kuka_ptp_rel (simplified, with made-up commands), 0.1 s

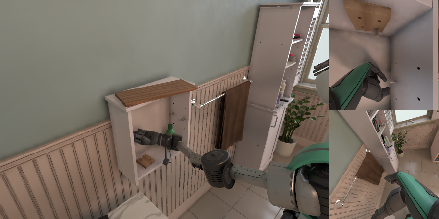R joints 88 142 -41 127 111 -78 105, 245 -481 431, 74 36 -57, 12 -90 -41, 96, tips 15 -12 123, 21 106 124, 4 106 125, -13 107 122, -28 104 102. L joints 71 6 -85 31 -28 -65 -30, 744 268 169, 39 74 55, -82 1 57, 7, tips 15 -31 124, 16 -63 125, 6 -44 74, -10 -40 66, -22 -39 59. Torso joints 325. Camera 46 685 704, 66 -60 -45, -68 -73 -2

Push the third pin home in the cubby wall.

L: GRIP(0.7)
